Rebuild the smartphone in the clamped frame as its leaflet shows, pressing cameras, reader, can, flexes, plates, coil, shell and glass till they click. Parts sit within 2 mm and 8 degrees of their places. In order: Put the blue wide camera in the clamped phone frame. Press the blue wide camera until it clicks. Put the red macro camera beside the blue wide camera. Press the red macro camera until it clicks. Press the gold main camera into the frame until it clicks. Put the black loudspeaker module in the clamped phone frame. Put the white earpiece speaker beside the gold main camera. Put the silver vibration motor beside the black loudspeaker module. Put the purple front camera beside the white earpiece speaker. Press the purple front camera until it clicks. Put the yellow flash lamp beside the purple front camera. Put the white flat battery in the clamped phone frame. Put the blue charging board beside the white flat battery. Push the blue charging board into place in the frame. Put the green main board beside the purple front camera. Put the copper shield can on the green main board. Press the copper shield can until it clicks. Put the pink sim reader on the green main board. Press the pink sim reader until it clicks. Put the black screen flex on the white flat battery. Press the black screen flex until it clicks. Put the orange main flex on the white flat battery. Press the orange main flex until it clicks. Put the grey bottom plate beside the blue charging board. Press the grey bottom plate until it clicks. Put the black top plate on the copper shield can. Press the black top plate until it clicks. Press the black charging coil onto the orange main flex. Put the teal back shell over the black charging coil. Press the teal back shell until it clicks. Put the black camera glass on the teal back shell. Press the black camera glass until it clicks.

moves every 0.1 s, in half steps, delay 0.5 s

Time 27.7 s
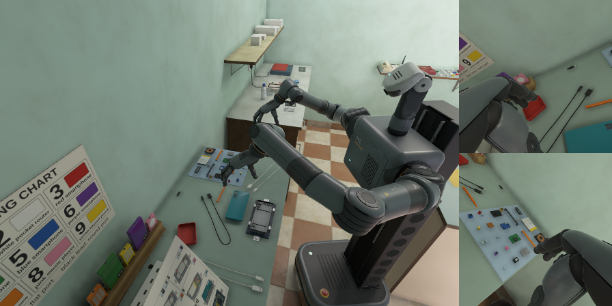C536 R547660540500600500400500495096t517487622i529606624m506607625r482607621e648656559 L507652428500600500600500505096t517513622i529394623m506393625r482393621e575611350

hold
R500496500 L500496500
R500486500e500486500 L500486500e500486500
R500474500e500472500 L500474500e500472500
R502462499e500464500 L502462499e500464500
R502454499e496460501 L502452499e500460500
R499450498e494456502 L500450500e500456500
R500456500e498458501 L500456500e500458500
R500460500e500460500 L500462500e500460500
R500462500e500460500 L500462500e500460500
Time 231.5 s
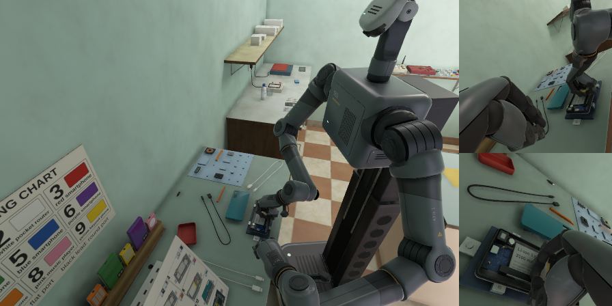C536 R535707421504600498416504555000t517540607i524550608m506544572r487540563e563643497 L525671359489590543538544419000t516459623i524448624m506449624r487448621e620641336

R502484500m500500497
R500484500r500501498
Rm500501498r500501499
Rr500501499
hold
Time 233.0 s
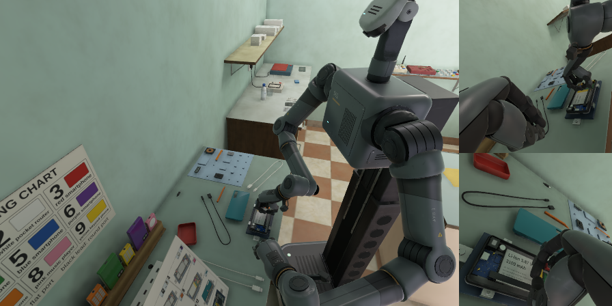C536 R534701425504600498416505554000t517538607i525554608m506544568r487542561e562642501 L525671358489590543538544419000t516459623i524448624m506449624r487448621e620641336

R460500599502500504500e515454573
R460500599502498504500e516452567
R460502599e518448563
R460502601500500502500e520446557
R460502599500498504500e521448549
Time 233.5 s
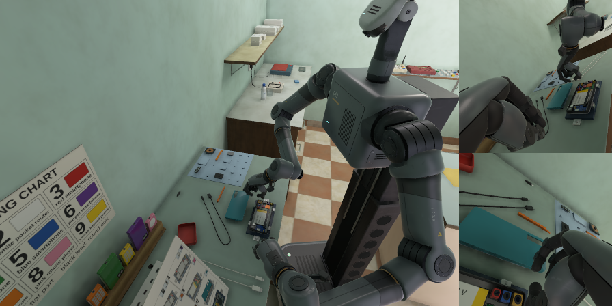C536 R524701450502600499416503554006t517531607i525562609m506543575r487540566e563633523 L525671359490590543538544419000t516459623i524448624m506449624r487448621e620641336

R460502599e521450543
R460502601502500502500e520452537
R460500601502500502500e518454531
R462500599502498504500e518458527
R460500599e516462523 Li500502500
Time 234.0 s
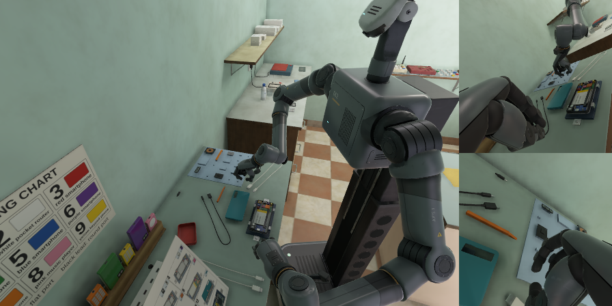C536 R511701481499600500415500553005t517531607i525561609m506543575r487540566e569616544 L525671358489590543538544419000t516459623i524448624m506449624r487448621e620641336

R460502599e513468517
R460500599500498504500e511472513
R460502601
R460502599502500502500
R462500597502500504500
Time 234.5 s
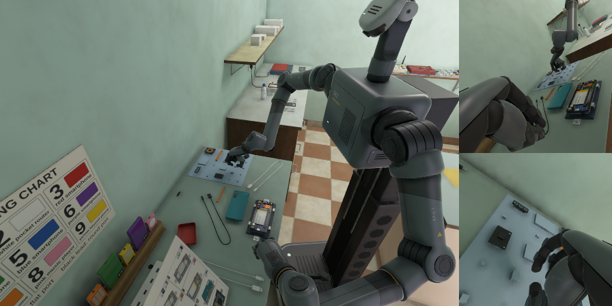C536 R500702509497600502414497551005t517531607i525561609m506543575r487540566e574604553 L525671358490590543538544419000t516459623i524448625m506449624r487448621e620641336

R467502584
R472506570500498502500
R483512543
R491518521502500502500
R498512506e496506496
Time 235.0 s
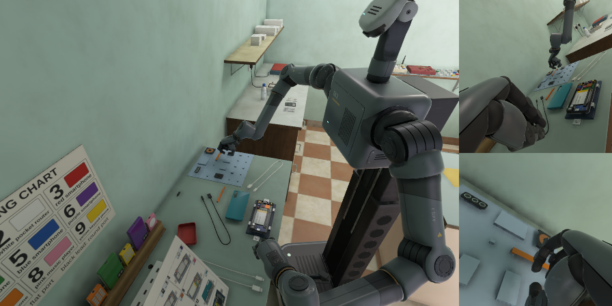C536 R489702536495600502414495550005t517531607i525561609m506543575r487540566e576599555 L525671358489590543538544419000t516459623i524448625m506449624r487448621e620641336

R500504502
hold
Li500503499
hold
R500506500
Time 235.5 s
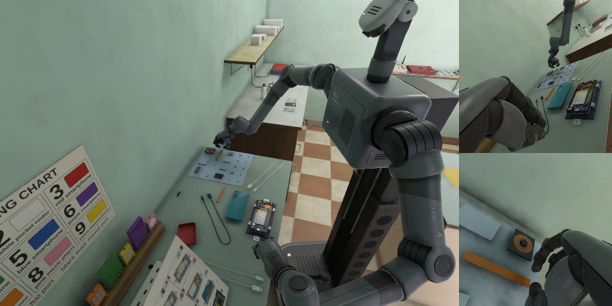C536 R484705550494600503413493550005t517531607i525561609m506543575r487540566e575601554 L525671359490590543538544419000t516459623i524448625m506449624r487448621e620641336

R498514498
R498516498
R500514500
hold
hold
R500500500
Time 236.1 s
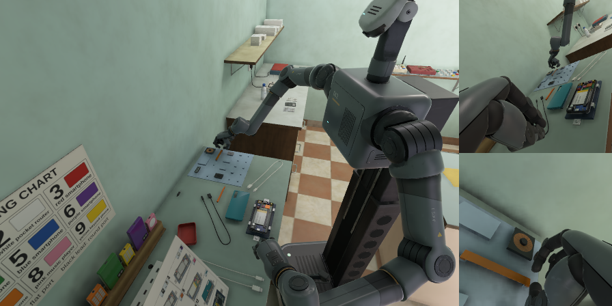C536 R484706550493600503413493550005t517531607i525561609m506543575r487540566e574602554 L525671358490590543538544419000t516459623i524448625m506449624r487448621e620641336

hold
hold
R500502500 Lt501497499
hold
hold
hold
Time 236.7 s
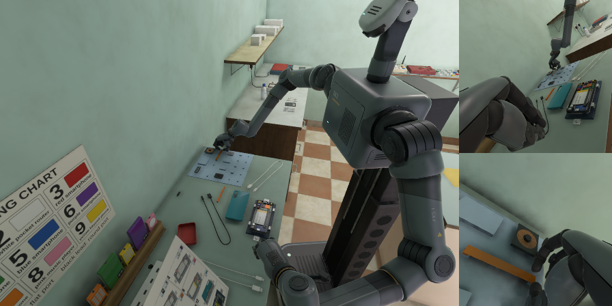C536 R483708550493600503414493550005t517531607i525561609m506543575r487540566e574604553 L525671358490590543538544419000t516459623i524448625m506449624r487448621e620641336

Rt500504500i499495500
hold
Rt500504500i499495500
Rt500503500i499495500
Rt501500500i500499499
Rt501501499i500498498m500500498r500501498
Rt501503499i500496498m500500497r500500497
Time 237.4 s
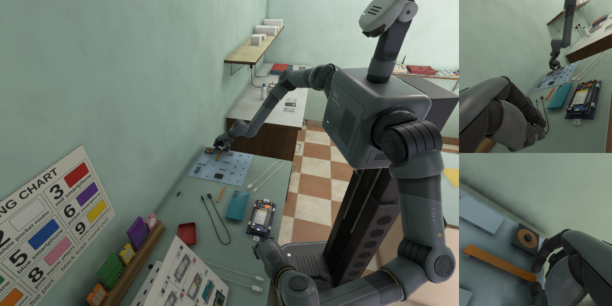C536 R483709550493600503413493550001t517533607i525558609m506543575r487540566e574604553 L525671358490590543538544419000t516459623i524448625m506449624r487448621e620641336

Rm500500497r500500497
Rt500503499i500497499m500500497r500500497
hold
R500496500
R502484498
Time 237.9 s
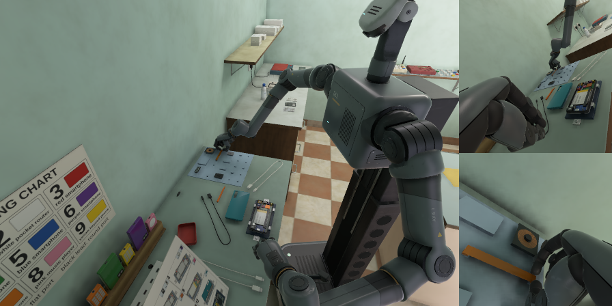C536 R483709550493600503413493550000t517534608i525556609m506543573r487540565e574604553 L525671358490590543538544419000t516459623i524448625m506449624r487448621e620641336

R507474486
R516470461
R528476436
R537490415e502496502
R540498405502500502500e498510496
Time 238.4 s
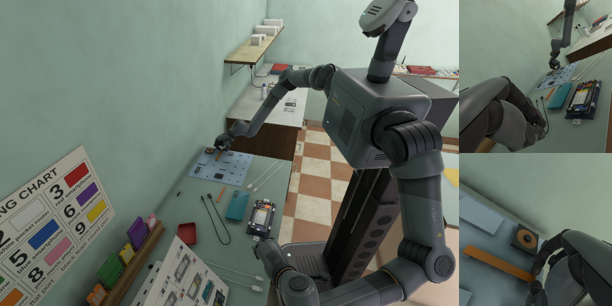C536 R484708550493600503413493550000t517534608i525556609m506543570r487540562e574604553 L525671358490590543538544419000t516459623i524448625m506449624r487448621e620641336

R542498399e498518494
R544500399e495524490
R542500399e493530486
R542498401502500500500e491536483
R544498401e489540479
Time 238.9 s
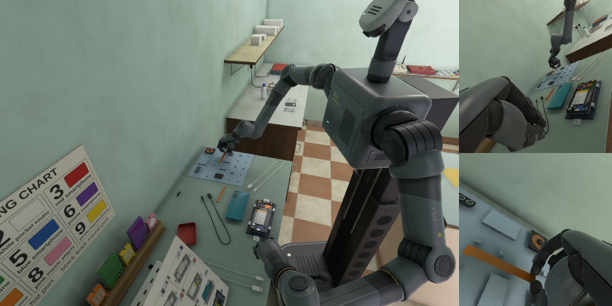C536 R490702534493600504414492550000t517534608i525556609m506543570r487540562e576600555 L525671358490590543538544419000t516459623i524448625m506449624r487448621e620641336

R544500401e486546473
R542500401500500500500e484550467
R542500401502500502500e483554461
R542498401e483556455
R544498399e485556449
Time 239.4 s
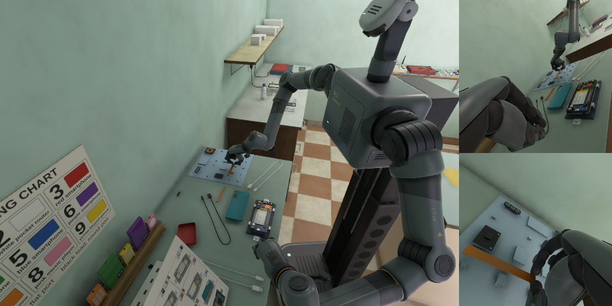C536 R502702506492600505414490550000t517534608i525556609m506543570r487540562e575607552 L525671358490590543538544419000t516459623i524448625m506449624r487448621e620641336

R544498401e484556441
R542500401502500500500e486556435
R542500401e487554429
R542498401e489550423
R542498401500500502500e493546418
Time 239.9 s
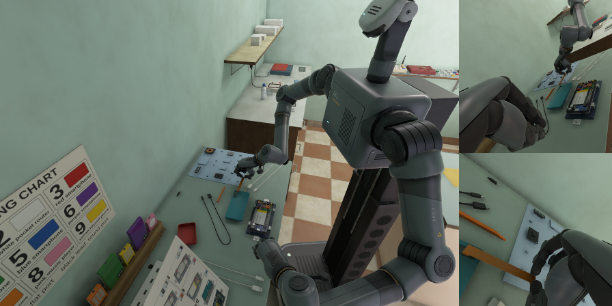C536 R514702478491599506414489550000t517534608i525556609m506543570r487540562e571621542 L525671358490590543538543419000t516459623i524448625m506449624r487448621e620641336

R538500409502500502500e497538420
R535502422e499530428
R524508442
R514516467
R507516488
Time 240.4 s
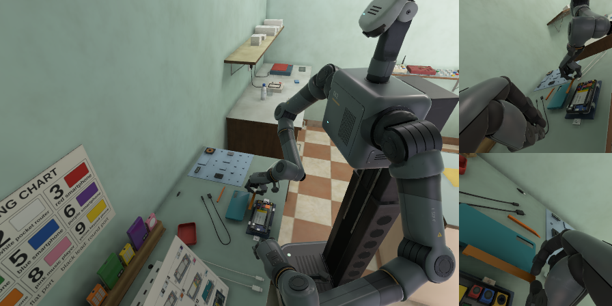C536 R527701448490599507414488550000t517534608i525556609m506543570r487540562e567639519 L525671358490590543538543419000t516459623i524448625m506449624r487448621e620641336

hold
hold
hold
hold
R498500500498498498500
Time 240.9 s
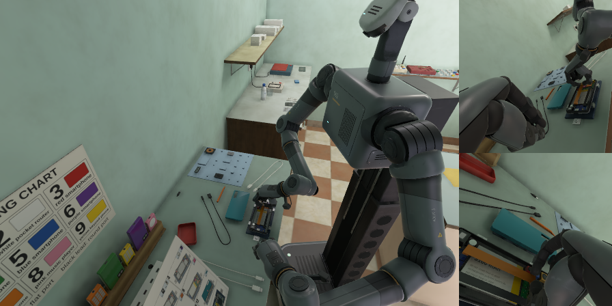C536 R533704434490599509414487549000t517534608i525556609m506543570r487540562e567644506 L525671358490590543538544419000t516459623i524448625m506449624r487448621e620641336

R496502500498498494500
R496502502497498492500
R496500502495498492500
R498502500
R500504500
R500504500
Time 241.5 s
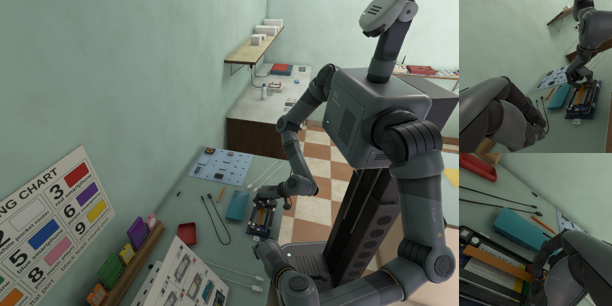C536 R533705435491599507413489549000t517534608i525556609m506543570r487540562e567644507 L525671358490590543538544419000t516459623i524448625m506449624r487448621e620641336

R500504500
R500504500
hold
R500502502
hold
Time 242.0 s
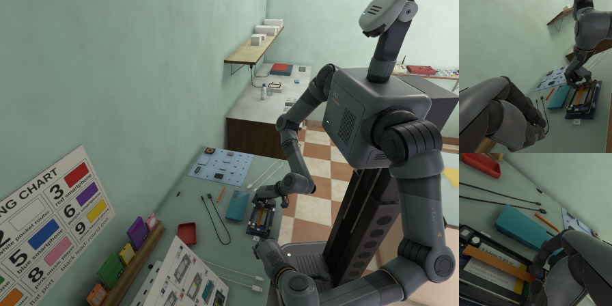C536 R532705435495600505413494548000t517534608i525556609m506543570r487540562e567643508 L525671358490590543538544419000t516459623i524448625m506449624r487448621e620641336

hold
hold
R500500500
hold
hold
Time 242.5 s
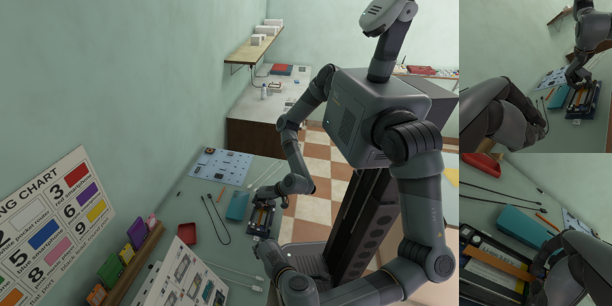C536 R532706435495600505413493548000t517534608i525556609m506543570r487540562e567643508 L525671358489590543538544419000t516459623i524448625m506449624r487448621e620641336

hold
Rt500502499i500499499
Rt500499500i500499500
Ri500501500
Rt500498500i500502500
Rt500497500i500504500
Rt500498500
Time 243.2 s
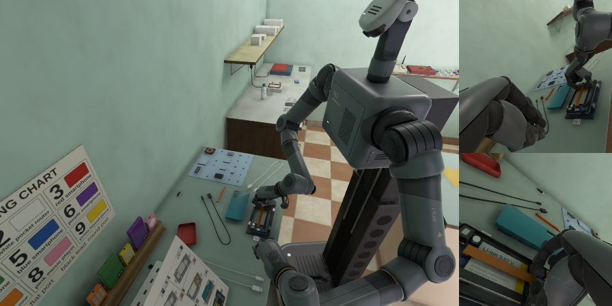C536 R532706435495600505413493548000t517534608i525556609m506543570r487540562e568643508 L525671358490590543538544419000t516459623i524448625m506449624r487448621e620641336

Ri500504501
hold
R500496500t500501500
R500490500i500502501
R500490500m500500501r500500501
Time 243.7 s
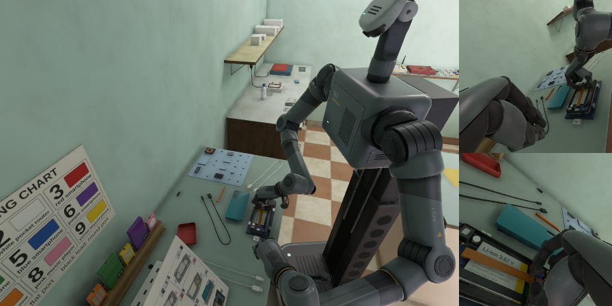C536 R532706435495600505413493548002t517532608i525557609m506543570r487540562e568643508 L525671358490590543538544419000t516459623i524448625m506449624r487448621e620641336

Rm500500503r500500503
R500498502i500500499m500500504r500500504
hold
R500500500r500500502
R500496498m500500501
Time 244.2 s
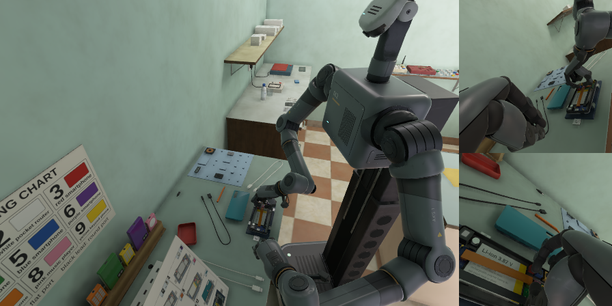C536 R532704434495600505413494548004t517532608i525561610m506543570r487540562e567643508 L525671358490590543538544419000t516459623i524448625m506449624r487448621e620641336

R502484498
R499478490500496500500
R494482474498488498500e481492489
R487486457498482496500e473490480
R482488441498476496500e472492470
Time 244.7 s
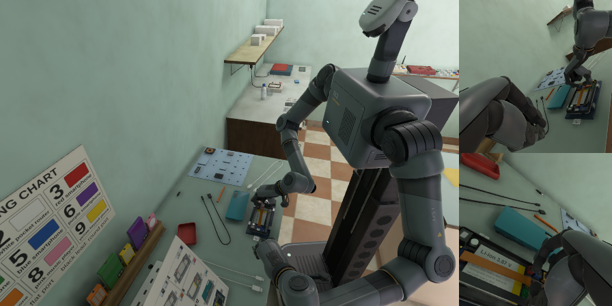C536 R532704435495600505413493548004t517532608i525561609m506543574r487540566e567643508 L525671358490590543538544419000t516459623i524448625m506449624r487448621e620641336

R482490433496474496500e472492466 Li500502499
R482490435496476496500e474490466
R487490449498480496500
R492492464498486496500
R495496480498492498500
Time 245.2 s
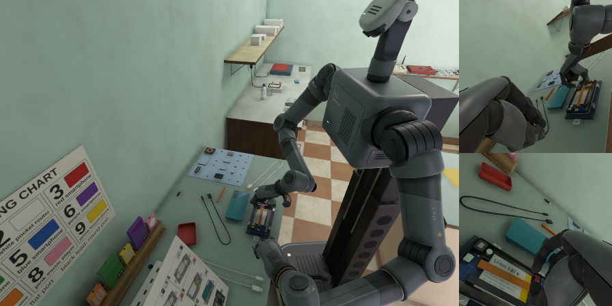C536 R530699425497600503407496537004t517532608i525561609m506543574r487540566e562642504 L525671359490590543538543419000t516459623i524448625m506449624r487448621e620641336

R497498492
hold
hold
Rt504502501i500504503m500500501
Rt524513502i502519509m500503517r500499507
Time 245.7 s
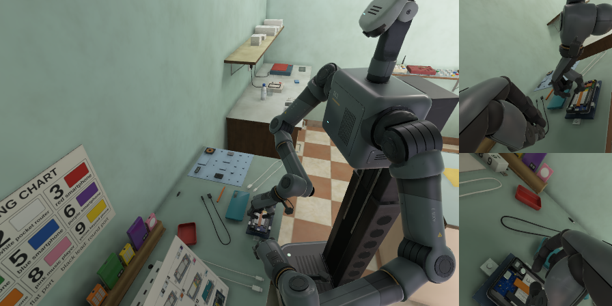C536 R526697413500600501402500521004t517532608i525561609m506543574r487540566e558640497 L525671358490590543538544419000t516459623i524448625m506449624r487448621e620641336

Rt542530495i505551507m500528544r500509533
Rt543545482i507567491m500579542r497550552
Rt522552469i506553482m500598512r492592529
Rt497544470m500578480r492588497
Rt489525482i501509492
Rt495506496i500500501m500510490
Rt498493506i497478517m500480514r501495504
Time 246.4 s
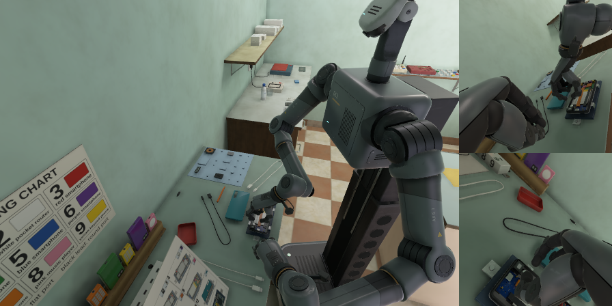C536 R526697413500600501402500521006t542544610i527585619m506548597r487539579e558640497 L525671358490590543538544419000t516459623i524448625m506449624r487448621e620641336

Rt494479512i494446527m500432521r504457518
Rt482467510i492425519m500402489r508415500
Rt470458502i494438506m500422459r507416462
Rt472465495i497464497m500464458r503451452
Rt481478494i499487497
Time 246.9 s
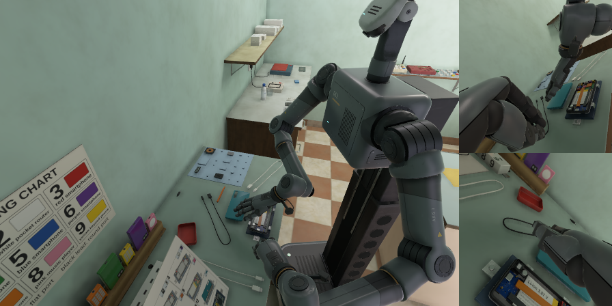C536 R526697413500600501402500521028t561600576i533638601m506651603r479639602e558640497 L525671358490590543538544419000t516459623i524448625m506449624r487448621e620641336

Rt490491495i500498500m500498493r500498491
Rt495498497i500498499m500500495r500499494
R500504500t498498498i500496499m500500496r500500495
R500510500i500496499
R500514500
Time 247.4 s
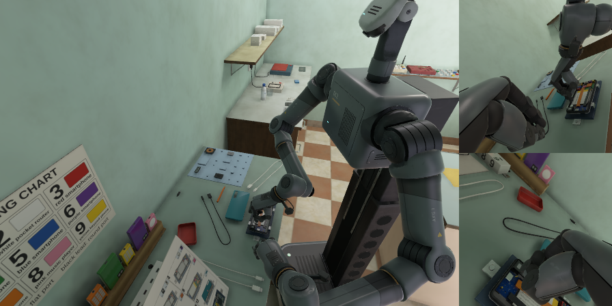C536 R526697413500600501402500521000t534550587i524550625m506545582r487541575e558640497 L525671358490590543538544419000t516459623i524448625m506449624r487448621e620641336

R500516500i500499500
R500512502
hold
R500502500
hold
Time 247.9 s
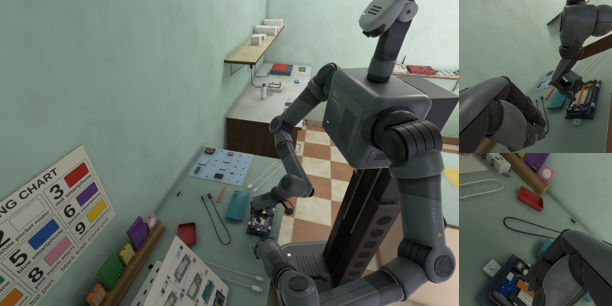C536 R526698413500600501402500521000t524544581i524548624m506544575r487540567e558640497 L525671358490590543538544419000t516459623i524448625m506449624r487448621e620641336

R500500500
hold
hold
hold
R500504500
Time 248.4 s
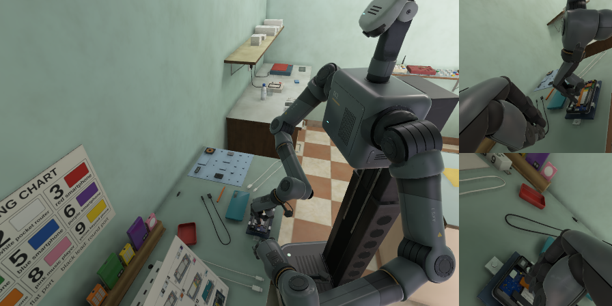C536 R526701413500600501402500521000t524544581i524548624m506544575r487540567e558640497 L525671358490590543538544419000t516459623i524448625m506449624r487448621e620641336

R500510500500500502500 Li500503499
R502512500
R502510500
R500506500
hold
R500504500502502500500
R500504500502504500500
R498504502500506498500
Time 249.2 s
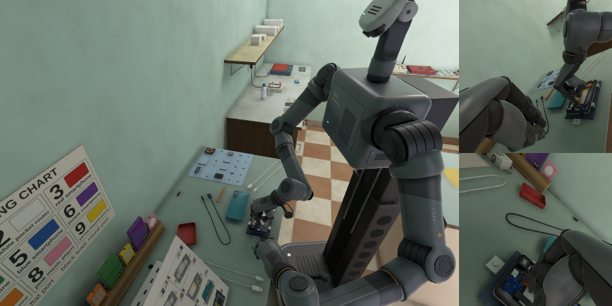C536 R526702413499600501402499521000t524544581i524548624m506544575r487540567e559641496 L525671358490590543538544419000t516459623i524448625m506449624r487448621e620641336

R498504502500506498500
R498504502500506500500
hold
R498504502500502500500
R498502502
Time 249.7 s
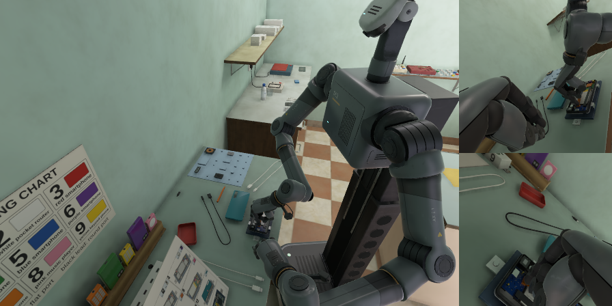C536 R526703413499600501403498523000t524543581i523547624m506544575r487540567e559641495 L525671358489590543538544419000t516459623i524448625m506449624r487448621e620641336

R498494502e492494501
R500484502 Li500502499
R500486500
hold
R500498500
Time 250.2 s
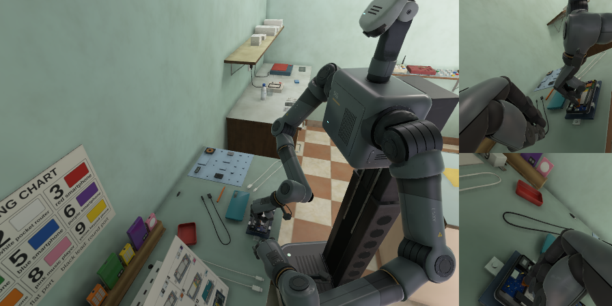C536 R526703413499600501404499526000t524543581i523546623m506544575r487540567e560642495 L525671358489590543538544419000t516459623i524448625m506449624r487448621e620641336

hold
R500500502
R505500508502500506500
R509500515505500514500
R514502525505500522500
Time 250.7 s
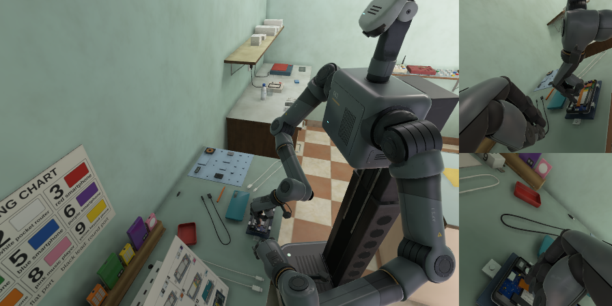C536 R526701413499600501404499527000t524543581i523547624m506544575r487540567e559641495 L525671358490590543538544419000t516459623i524448625m506449624r487448621e620641336

R518502531506500526500
R518502535508500528500
R518504533508500528500
R513508521505500520500
R507510512503500510500
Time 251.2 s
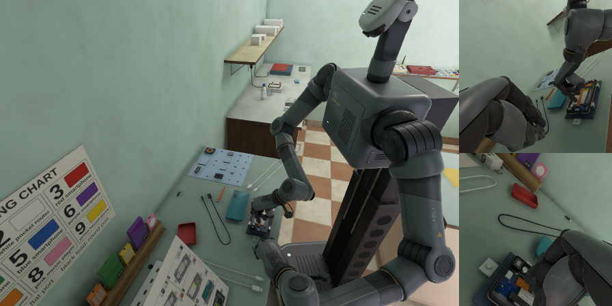C536 R526700415494600503404493526000t524543581i523547624m506544575r487540567e559641496 L525671358490590543538544419000t516459623i524448625m506449624r487448621e620641336

R502510504e496498498
hold
R498504500
R500504500
R502502500500504500500
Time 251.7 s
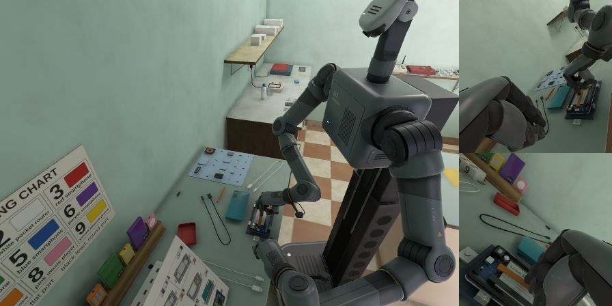C536 R530702423470595509408469525000t524543581i523547624m506544575r487540567e562642500 L525671359490590543538544419000t516459623i524448625m506449624r487448621e620641336

R502500500500508500500
R500500500500508500500
R500500500502508500500i500499500
hold
R500500500500502500500
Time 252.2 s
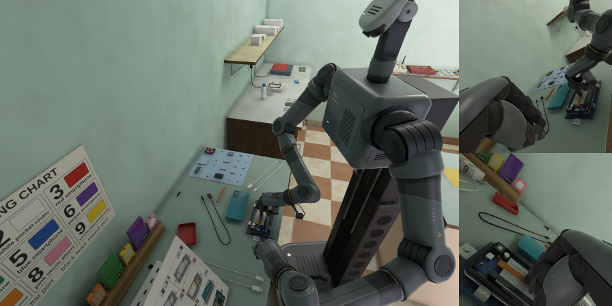C536 R530703423469595509409468525000t524543581i523547624m506544575r487540567e562642499 L525671358490590543538544419000t516459623i524448625m506449624r487448621e620641336

hold
Li500503499
hold
R498500500
hold
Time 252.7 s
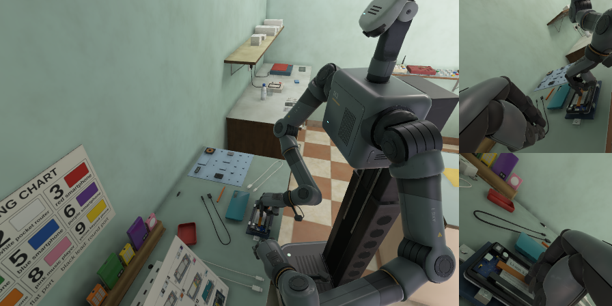C536 R530703423470595512410468531000t524544581i524548624m506544575r487540567e563643497 L525671358490590543538544419000t516459623i524448625m506449624r487448621e620641336

R498502500i500499499
R498504500i500499500
R500504500500504500500
R500504500500508500500i500501501
R500504500500508500500i500499500
R500504500500508500500
hold
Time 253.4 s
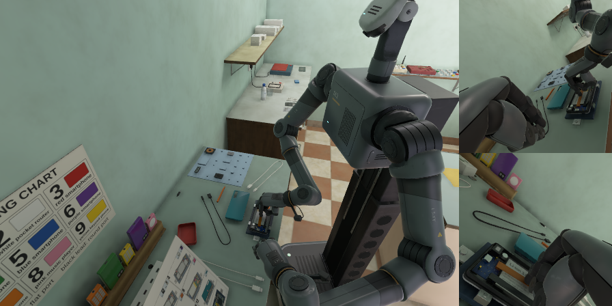C536 R530703424470595512411468531000t524544581i523547623m506544575r487540567e563643497 L525671358489590543538544419000t516459623i524448625m506449624r487448621e620641336

hold
R500496500
R500488496500498500500
R495488480500492500500i500499500
R490494465500488500500i500501500
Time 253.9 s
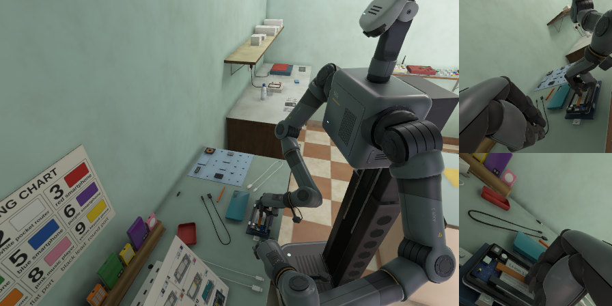C536 R530703423470595513413467537000t524544581i523547624m506544575r487540567e565644495 L525671358489590543538544419000t516459623i524448625m506449624r487448621e620641336

R487498457500484500500e482490475
R487500459500484500500e480490477
R490506471500488500500
R495512486
R500510494
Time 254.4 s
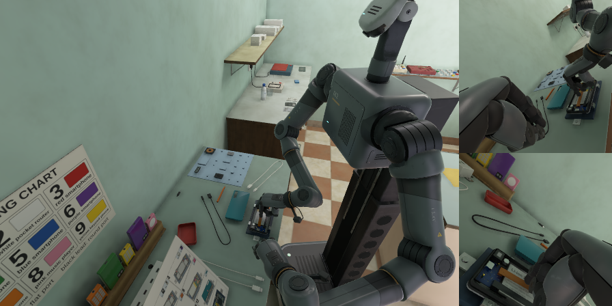C536 R529701420470595512411467533000t524544581i523547624m506544575r487540567e564644494 L525671359490590543538544419000t516459623i524448625m506449624r487448621e620641336

R502506500
R500506502
Ri500501501
R500504500500502500500
R498504500500506500500
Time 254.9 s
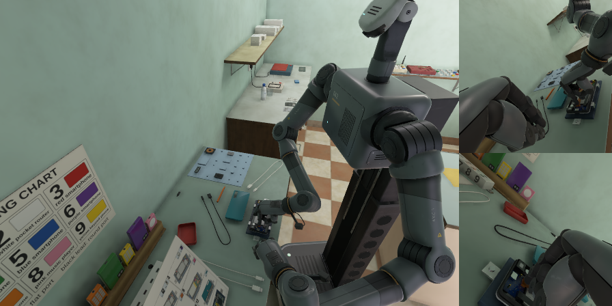C536 R527703412469594509409467524000t524543581i523547624m506544575r487540567e561643489 L525671358490590543538544419000t516459623i524448625m506449624r487448621e620641336

R498504502500508498500i500499500
R498504502500510498500
Ri500499500 Lt500498499
R496504502500504500500
hold
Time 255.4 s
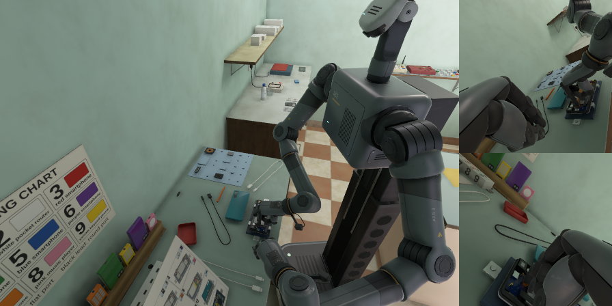C536 R527703412468594509409467526000t524544581i524548624m506544575r487540567e561643488 L525671358489590543538544419000t516459623i524448625m506449624r487448621e620641336

hold
hold
R502502500
R502500500
R502498500
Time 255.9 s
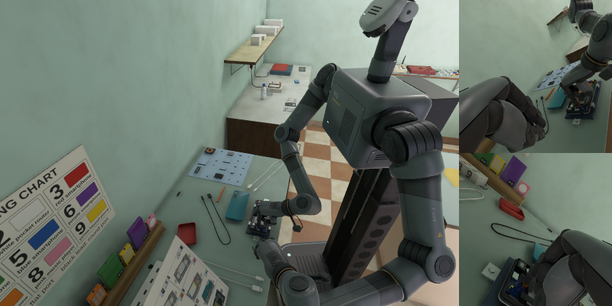C536 R526703412469595511411467531000t524544581i523547624m506544575r487540567e563644487 L525671358489590543538544419000t516459623i524448625m506449624r487448621e620641336

R502494500
R502486502 Lt501497499
R500480506
R499482514497508492500
R500488524493516484500
R502492532489520481500e506502528
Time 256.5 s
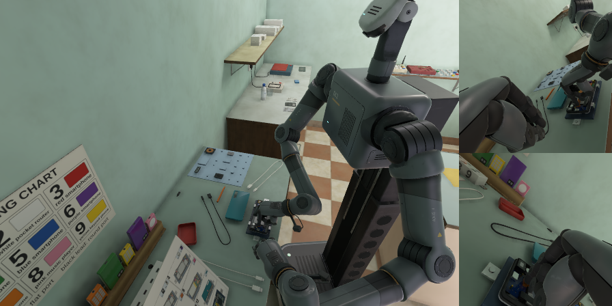C536 R527703412470595511411468531000t524544581i523547624m506544575r487540567e563644486 L525671358490590543538544419000t516459623i524448625m506449624r487448621e620641336

R502494538489522479500
R502496538489522479500
R502496538489522479500
R500496534491518481500
R500498526495514486500
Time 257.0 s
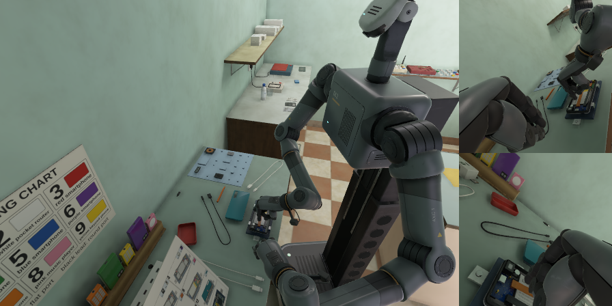C536 R527699417480598508412478541000t524544581i523547624m506544575r487540567e563644492 L525671358490590543538544419000t516459623i524448625m506449624r487448621e620641336

R501500512497508492500
hold
R500500500
hold
hold
